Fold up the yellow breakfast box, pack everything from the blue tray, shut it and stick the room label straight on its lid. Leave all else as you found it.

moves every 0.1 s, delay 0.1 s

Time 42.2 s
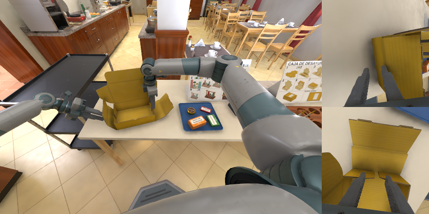C548 R487634378500600501529501404048e570560361 L417636355571568521565426520037e346578260 E485548

L541488512502500494510e509505518
L540491511499500503500e510492528
L535495509497501511500
L528501507495500518503
L520506505493500523500
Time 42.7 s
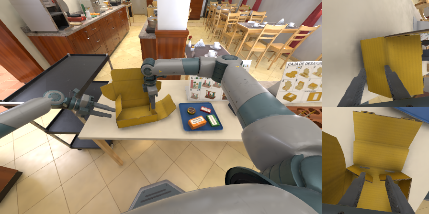C548 R488634378501600502528501404051e571560361 L430633359569570521567428521047e349576269 E485548

L514509504493500525500
L509511504493500526497
L507512503493500527500
L505512503493500527500
L504513501493500526500
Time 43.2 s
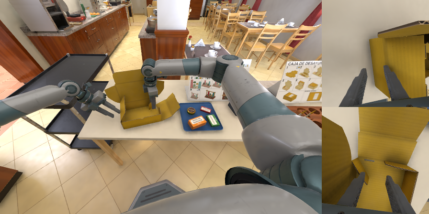C548 R488635379501600504527503404051e571560361 L432636360542590512586456526042e355565283 E485548

R498507495496498501500 L502518500492499526493e533482544
L502522500492499526500e537485545
L500517501492499526497e538484543
L500515500494500523500e536489538
L497511499496500519500e527491528
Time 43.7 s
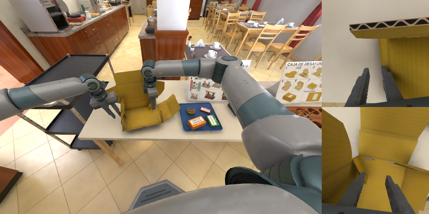C548 R487636378500600503528503404050e570561360 L432642360511599502595489529029e367560298 E485548

L497508497504499515500
R500502496 L497504495512499511494
R500484494 L497501493519499510500
R500465490497498500496 L497497493522500508500
R498455484498491500500 L498501495523500507500
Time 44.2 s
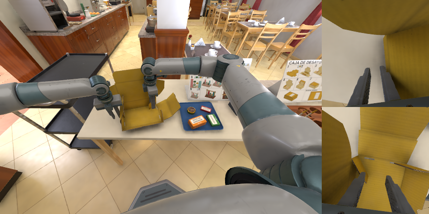C548 R487631376500600501529501404049e571558360 L431642358494598517596501529023e368555298 E485548

R495456480499484500493 L500506498522500506500
R489469480500479499500 L500511501521500506500
R482480484500476499496e481486502 L500513503521500506500
R475489491499475499500 L499514504521500506500
R469495496499475500495 L499513503520500506490
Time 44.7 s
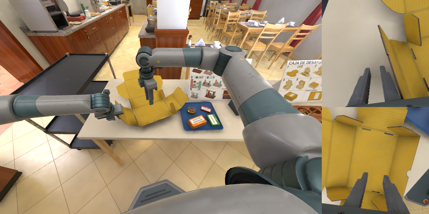C548 R483619370500600501552500415038e567552361 L430646359486589544596500529023e365562296 E485548

R464500500500475500500 L499508501515500504500
R462503503500475501496 L498503499509500503477
R461503504500475501500 L497497499
R463503503500477501500 L496496498
R472502502501483500500
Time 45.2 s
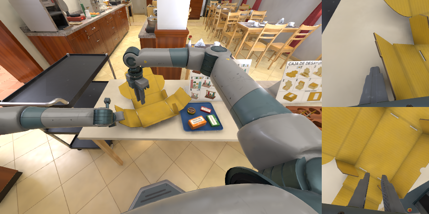C548 R468620371500600499577500437029e553552361 L430648359483582555596500529000e365567295 E485548

R484501500501490500500 L499497499
hold
hold
hold
hold
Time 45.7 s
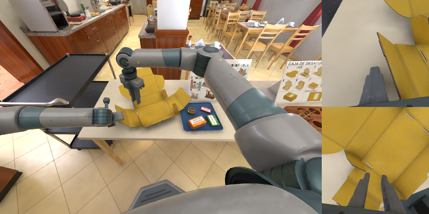C548 R464621372500600500583500444029e549553361 L429648359483582555596500529000e365566294 E485548

hold
hold
L500499499
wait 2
R489500499500493500496 L500500499500500500510
R477502498500485500491 L500500499500500500509
R466503496500478500500 Le502497502
R462503494500476500496
R461503493500475500500
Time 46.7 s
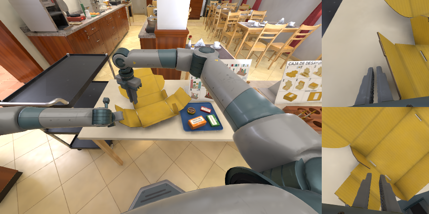C548 R457622371500600500590500457015e540553359 L429648359483582555596500529008e365566294 E485548

R461503492500475501496
R461503492501475501500
R461503492501475501497
R462503492501475501500
R462503492501475500500
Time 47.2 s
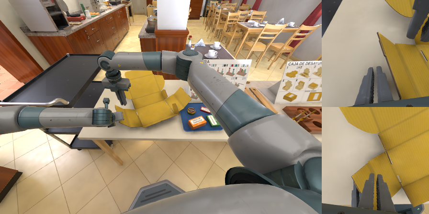C548 R442623368500600500599500489007e525554356 L429648359483582555596500529008e365566295 E485548

R464506492500475500500
R467509492500476500493
R474513494500478501500
R482517495501482501500
R491520497501488501500
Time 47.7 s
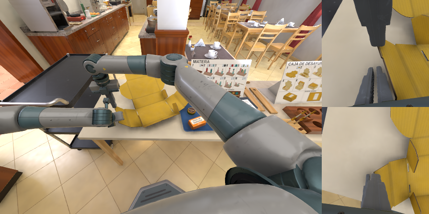C548 R428628366500600499597500524000e512557350 L429648359483582555596500529008e365566295 E485548

R496523498
R500523499
R501522499
R501519499
R501515499
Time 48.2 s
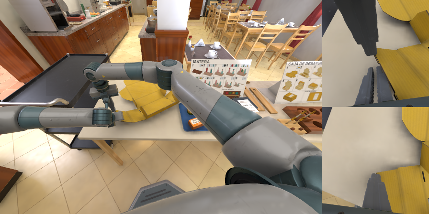C548 R427636365500600500596500529000e511562349 L429648359483582555596500529008e365566295 E485548

hold
hold
hold
hold
hold
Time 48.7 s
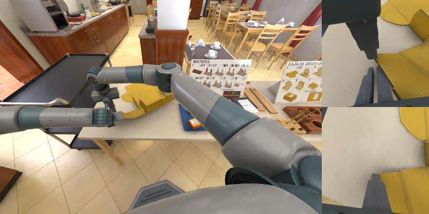C548 R427639366500600500596500529000e510563349 L429648359483582555596500529008e365566295 E485548

hold
hold
R502499500
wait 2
R500480500500508500510 L493496491
R500461501500516500517 L484491481500500500506
R504444504500523500500 L478481469
R510439507500526500508 L476471461500500500506
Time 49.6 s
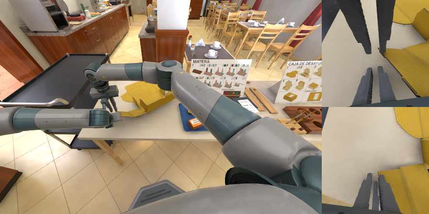C548 R427630366500600500599500517017e511558349 L425646354483582555596500529014e361565290 E485548

R519439510500527500500 L477463457e471476464
R525441513500527500508 L479459456499501501503
R530445516500527500500 L489451460497507503500
R534450518500527500509 L502442464493513505503
R539460521500527500500 L512435469491518506500e495444487
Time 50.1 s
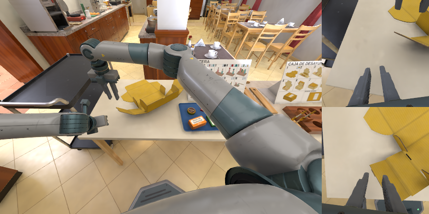C548 R436608372500600500598500480042e519545353 L419630339485583554597502524025e351553277 E485548

R545471525500527500508 L519433472489521507503e500437492
R551482529500527500500 L527437479488523507500
R554490531499527500509 L536444488488523508503
R557494532499527500500 L548455500488523508500
R558496533500527500508 L558465512488523508500
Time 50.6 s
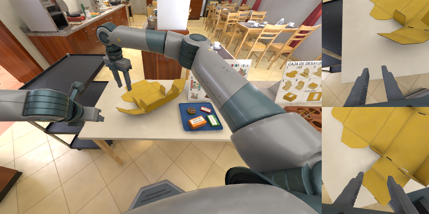C548 R454601383500600500585500447059e536541358 L429607332491589545599513494031e355531279 E485548

R558497534500527500500 L565473520488523507500
R558497534500527500509 L569479525489523507505e560471555
R558497533500527500500 L570483527489523506500e562476552
R558496532500526500508 L571487529489522506503
R558496532500527499500 L570493531489522506500
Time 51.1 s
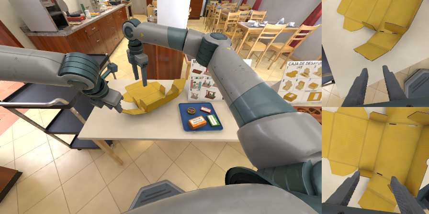C548 R478600397499600500557500418084e553541360 L456598342494595531589519459039e377519299 E485548

R557496533500527499508 L569498533490522507500
R557497533500527499500 L567503534490522506500
R554497532500525500500 L566507535490522506505
R540497523501519500500 L565509536490522506500e572513536
L564509536491522506500
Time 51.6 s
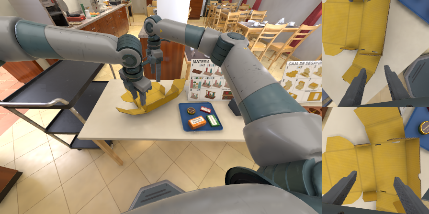C548 R497599408500600500529500404092e566541360 L479600355493598520574518435044e404520316 E485548

L557508532492519505500
L546507526494516504500
L530504516496510503500
R499499498 L515502508
hold
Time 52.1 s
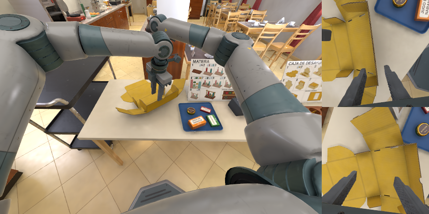C548 R499599409500600501526501403092e567541359 L496603364490599512558515420044e425525324 E485548

L500499500501501500500
hold
hold
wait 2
R498499499
L498498499
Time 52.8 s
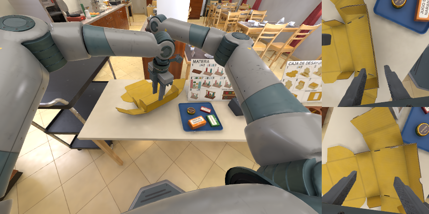C548 R499599410500600501526501403092e568541359 L497603365490599513557516420044e425525324 E485548

hold
R498498498
hold
R499498498
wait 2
L499513501500500500495
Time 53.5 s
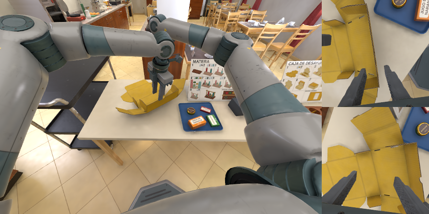C548 R498599409500600501526501403092e567541360 L496602365490599513558516420044e425525324 E485548

L498526503500500500489
L498538504
L497541505500500500496e502525506
L498536504
L498529504
